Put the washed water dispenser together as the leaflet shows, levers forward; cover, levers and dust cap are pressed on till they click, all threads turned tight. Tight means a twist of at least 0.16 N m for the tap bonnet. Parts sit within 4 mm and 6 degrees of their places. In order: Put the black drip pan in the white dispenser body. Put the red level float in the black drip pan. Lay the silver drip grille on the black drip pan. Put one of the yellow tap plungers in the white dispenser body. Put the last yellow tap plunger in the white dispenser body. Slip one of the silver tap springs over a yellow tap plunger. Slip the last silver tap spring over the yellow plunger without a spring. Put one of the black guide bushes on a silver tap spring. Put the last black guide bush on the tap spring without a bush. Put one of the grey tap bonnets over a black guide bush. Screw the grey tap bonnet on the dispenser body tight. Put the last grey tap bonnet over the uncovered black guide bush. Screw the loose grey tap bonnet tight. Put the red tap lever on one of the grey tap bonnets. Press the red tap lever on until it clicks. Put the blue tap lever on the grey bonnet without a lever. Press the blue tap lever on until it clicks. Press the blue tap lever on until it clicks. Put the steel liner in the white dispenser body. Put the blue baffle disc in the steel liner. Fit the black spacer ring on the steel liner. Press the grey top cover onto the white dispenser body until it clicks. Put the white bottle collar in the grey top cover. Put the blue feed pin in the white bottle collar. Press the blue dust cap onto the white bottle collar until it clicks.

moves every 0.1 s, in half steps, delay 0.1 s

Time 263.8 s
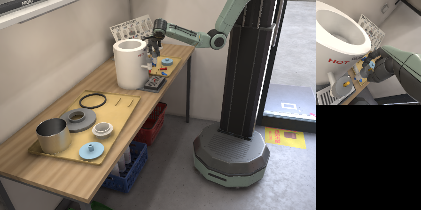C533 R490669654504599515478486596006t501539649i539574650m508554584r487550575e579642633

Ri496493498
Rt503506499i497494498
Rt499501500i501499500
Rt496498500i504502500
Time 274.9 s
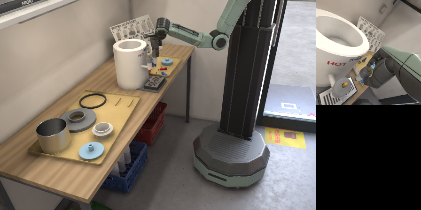C533 R490667654497599514478486597023t513527648i521585650m508554576r487551568e582644634

R500458500t505498501m500500507r500498508
R502466500t504499500m499500507r500499506
Rt502500500i500499500m499500506r500500504
Rm500500503
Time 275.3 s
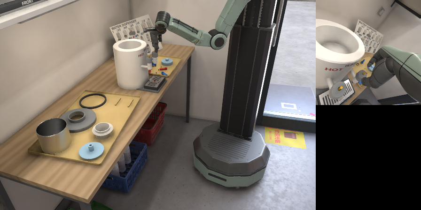C533 R490659653497599514478486597028t519524649i520589650m508553586r487548578e580642633

R500500500m500500502r500500501
Rr500500501
R508502504t501504500i500496500
R528506513t501505500i500494500m500500501
R551512529t500505500i500494500
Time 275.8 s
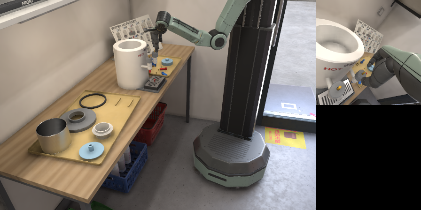C533 R492659654497599514478486597024t519526649i520586650m508552589r487548579e580643633

R569518546t500504500i500494500
R576524562t500504500i500495500
R572534572t500504500
R560544578500502500500t500505499i501494499m500500499
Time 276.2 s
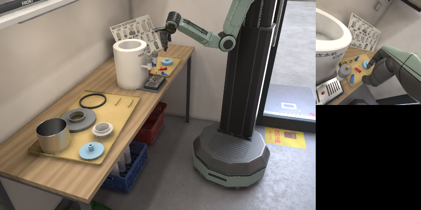C533 R507664666497599513478486597015t520531649i520579650m508552589r487548580e594648638

R544554583496506498500t500502500i500499500m500501500
R528566583494510498500i500501500m500500501
R510578578492512498500m500500501
R492584568492512498500
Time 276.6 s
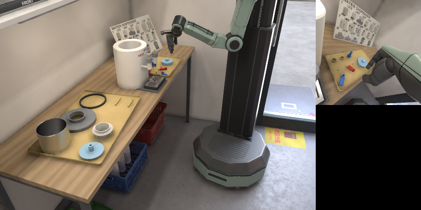C533 R516677684498600509483491598012t519534649i521578650m508552590r487548580e607651642

R476584557492512500500
R467578545494510500500
R469566533496506500500
R477554525
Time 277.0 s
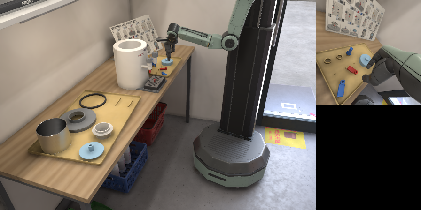C533 R511695695500600502491498600012t519534649i521578650m508552590r487548580e602650646

R492548518
R502542512
R502536504
R500524500
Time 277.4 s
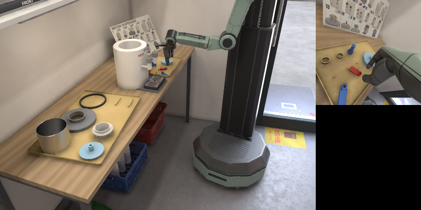C533 R510706699500600502491498600012t519534649i521578650m508552590r487548580e600649647

R498510498
R498502498
hold
hold
hold
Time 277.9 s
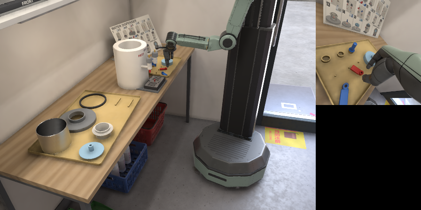C533 R509708699500600502491498600012t519534649i521578650m508552590r487548580e600649647

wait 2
R498506500500510500500
R498514500498520500500
R494520500498520498500
R492522500500516498500
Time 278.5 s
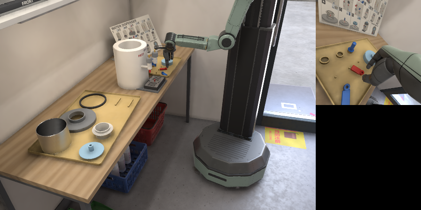C533 R509710699500600502499498600012t519534649i521578650m508552590r487548580e598649647

R494522500
R496520500500502500500
R498512498
hold
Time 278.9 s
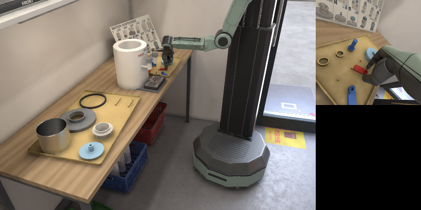C533 R508715699501600501506498600012t519534649i521578650m508552590r487548580e593647648

hold
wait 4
Rt500504500i500496500
Rt500506500i500495500
R502500502t500506500i501495500
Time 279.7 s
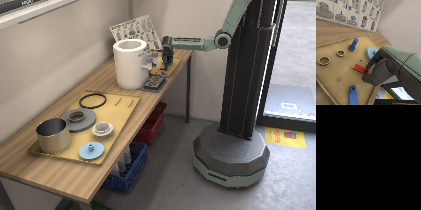C533 R508715698500600501506499600011t520535649i521577650m508552590r487548580e593647648

Rt500505500i501495500
R500500500t500501500i500499500
Rt500506498i500494498m500500499r500500499
Rt501511496i502488496m500499496r500500497
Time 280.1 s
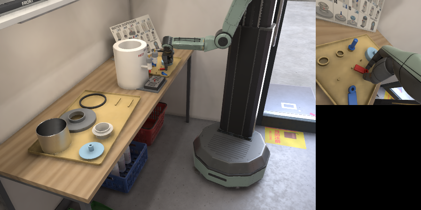C533 R508715699500600501506499600005t520539649i521573651m508552590r487548580e593647648

Rt502515495i503485495r500500496
R500490500m500500496r500500496
R500476500t502514496i502485495m500500496r500500497
R502462498500496500500m500500496r500500497
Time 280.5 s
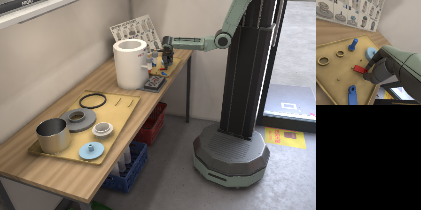C533 R508714699501600501506499600002t519541648i522572650m508552586r487548575e593648648

R502450494500488500500m500500496r500501497
R504438482500474500500
R505426466500458500500m500500496r500501497
R507422454500446500500
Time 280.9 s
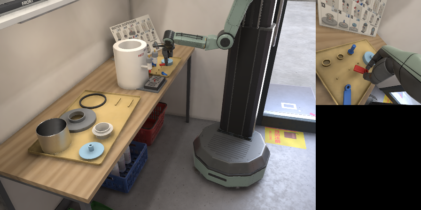C533 R508703697500600501496499600002t519541648i521571650m508552581r487549572e598649647

R505420446500434500500m500500497r500501497
R502420440500426500500
R500424438498424500500m500501498r500501498
R496428438498422500500
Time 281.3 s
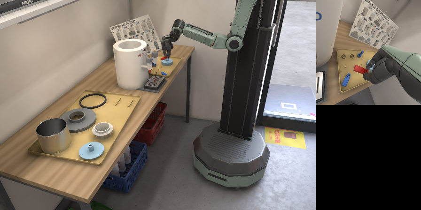C533 R509686685499600502449498586002t519541648i521571650m508552577r487550568e610651644

R492432440498422500500
R488436440498422500500
R484438440498422500500
R480440443498422500500
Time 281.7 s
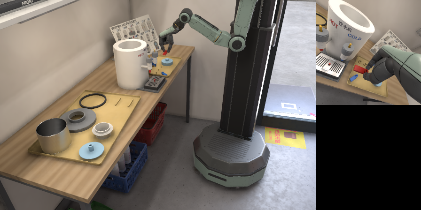C533 R508670671499600502410498543002t519541648i521571650m508553576r487551567e612651644

R474440443498422500500
R468442443498422500500
R460442441496422500500
R454444439496422498500
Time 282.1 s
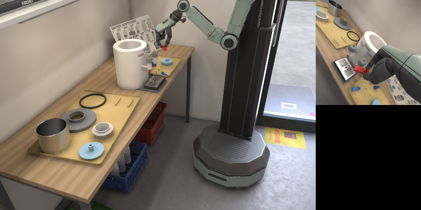C533 R502657658498600501401498484002t519541648i521571650m508553576r487551567e600649648

R444450433498422498500
R438460430498426498500
R438480430496434498500
R446502435496444500500
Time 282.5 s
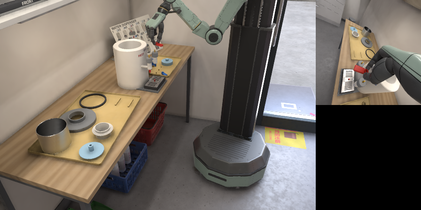C533 R492647646499600500422499438002t519541648i521571650m508553576r487551567e577641652

R463528453498456500500
R477544471498468500500
R490542486498484502500
R498532496498494502500
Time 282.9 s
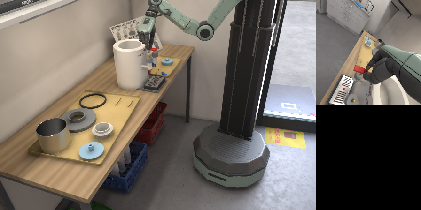C533 R482652633500600499454499411002t519541648i521571650m508553576r487551567e566635651

hold
R500504500
hold
hold
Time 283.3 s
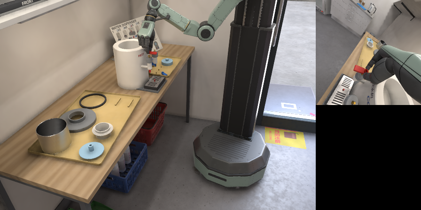C533 R481656633499600498457498410002t519541648i521571650m508553576r487551567e567636651

Rt503515495i502486495m500501500r500501500
hold
hold
R500500500500502500500
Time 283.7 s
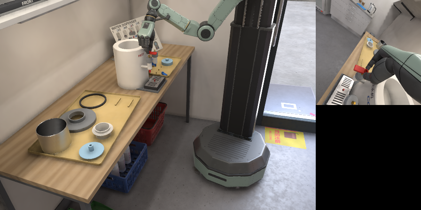C533 R481656633499600498457498410003t520541648i521572650m508554576r487552567e567636651

R500504500500510498500
R498506500500518498500
R498508500498516498500
R500508500498510500500
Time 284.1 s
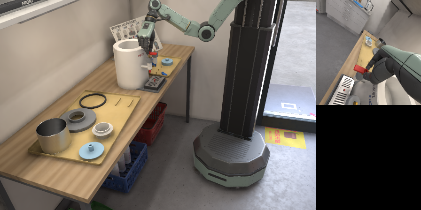C533 R481657633500600498452499412003t520541648i521572650m508554576r487552567e568637650

R500510500500506500500
R500510500
R500510500
R500510500
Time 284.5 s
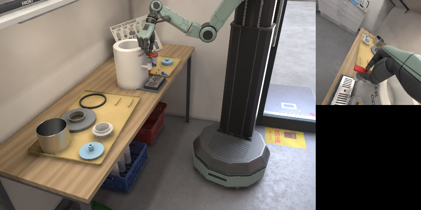C533 R481659633501600497446498416003t520541648i521572650m508554576r487552567e570638650

R500510500
R500510500
R500510500
R500508500
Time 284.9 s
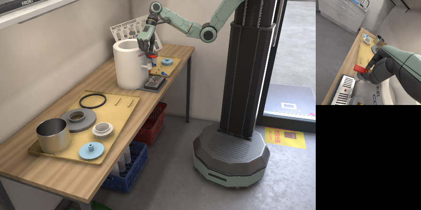C533 R481661633501600497446498416003t520541648i521572650m508554576r487552567e571638650

hold
R502502500
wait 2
Rt502510497i502490497
Rt500503499i500497499
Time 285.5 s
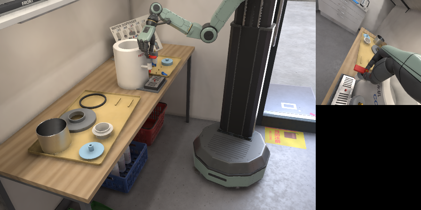C533 R481662633500600497446498416003t520541648i521572650m508554576r487552567e571638650

Rt500499500i500501500
hold
Rt500499500
Ri500501500
Rt500497500i499503500
Rt501494500i499506500m500500502r500498504
Rt500494500i499504500m500498508r500497507
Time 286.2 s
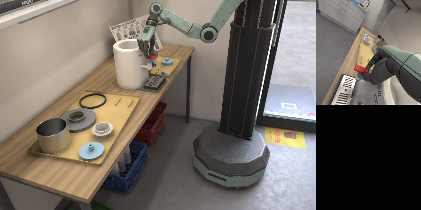C533 R481662633501600498446498416007t519538648i521575650m508554576r487552567e571638650

Rt500497500m500499505r500497508
Rm500499508r500499507
R500498500m500500506r500500505
R500496500m500500506
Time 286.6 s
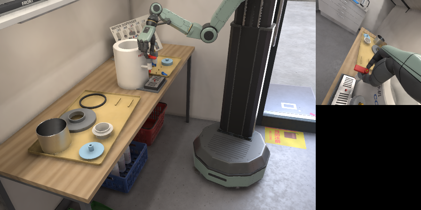C533 R481662633501600498446498416014t520533648i520579650m508552583r487548576e571638650

R500490500
R500484498r500500501
R502482498
R504486498
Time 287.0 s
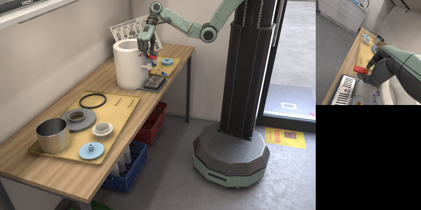C533 R481660633501600498446498416013t520533648i520579650m508552589r487548579e571638650

R502492498
hold
hold
Rt500499500
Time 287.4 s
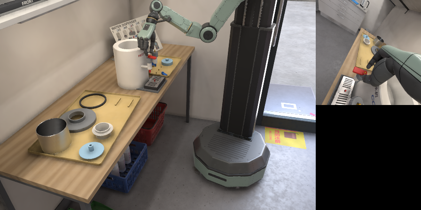C533 R482658633501600498446498416014t520533648i520579650m508552589r487548580e570638650

Rt500503500i501496500
Rt500504500i501495500
Ri501495500
Rt500503500i500495500
Rt500503500i500495500
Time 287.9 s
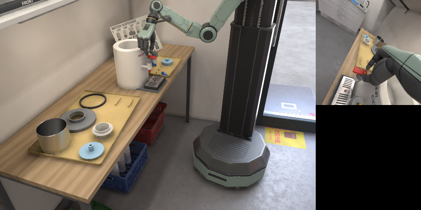C533 R482658633501600498446498416008t520536648i521574650m508552589r487548580e570638650

Ri500495500
Rt500503500
Rt499503500
Rt499503500i500499500
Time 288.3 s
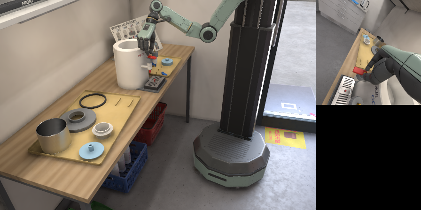C533 R482658633501600498446498416002t520540648i522569650m508552589r487548580e570638650

Rt500503500
Ri501496499
Rt501511497i502488496m500500498r500500497
Rt500501500i500501500m499500501r500500501
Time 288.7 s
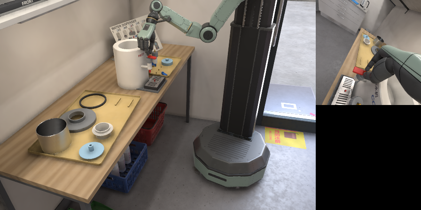C533 R482659633501600498446498416000t519543648i522567650m508552589r487548580e570638650

R502504500t500504499i500498499m499500500r500500499
R502506500t500498501i499505501m500500501r500500501
R500506500m500500501
R500506500r500500501
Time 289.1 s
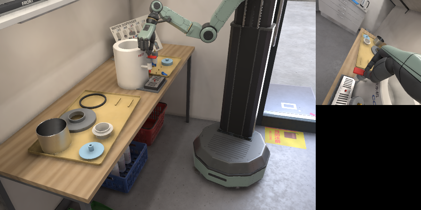C533 R482659633501600498446498416000t520547648i522564649m508552589r487548579e571638650

hold
R500506500i500502501
hold
Ri500503501
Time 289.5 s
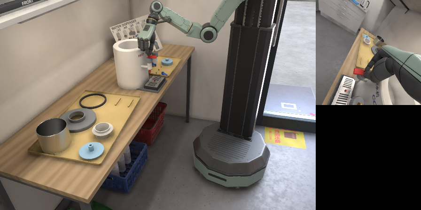C533 R482660633500600497446498416000t520545648i522566650m508552590r487548580e571638650

Ri499503501
Rt500499501
Ri499504501
hold
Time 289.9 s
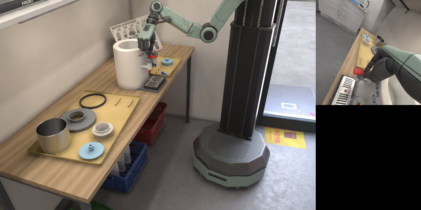C533 R482660633500600497446498416000t520545649i522567650m508552590r487548580e571638650

hold
R500504498500510500500
R500504498500520500500
R500504500500524500500i499504502
